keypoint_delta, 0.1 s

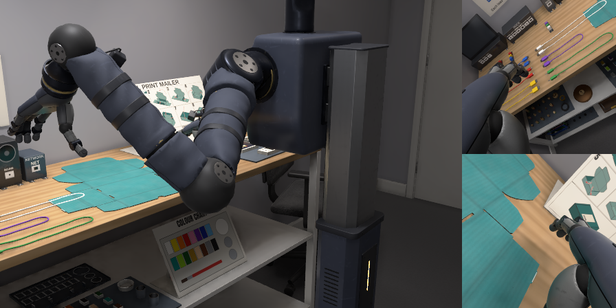R -139 494 1716, -1 100 6, -77 -5 64, 96, tips 15 -37 107, 21 130 107, 4 130 108, -13 131 104, -30 124 85. L -323 256 902, 0 100 0, 76 0 -65, 96, tips 16 36 107, 21 -130 107, 4 -130 108, -13 -131 104, -30 -123 86. Base. Camera 1418, 0 28 96, 100 1 0

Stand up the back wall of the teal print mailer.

R489497491493497481507504496i500500500m500500500l500500499 L500500500t500500500i500501500m500500500r500500500l499498498 B500500500
